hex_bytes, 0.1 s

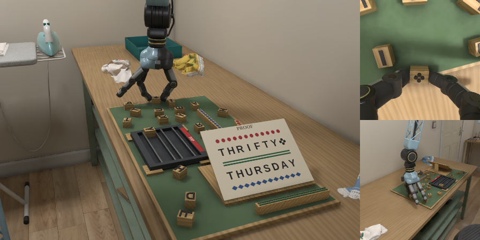R -83 442 1183, -5 100 0, -100 -5 -4, 27, tips 0 -28 176, 30 124 158, 0 23 178, -30 120 161. Camera 484, 0 41 91, 100 -1 0

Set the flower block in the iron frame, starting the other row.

8008047D9800800800EC18008157FA8007EF80B8007E67F68007EC80D
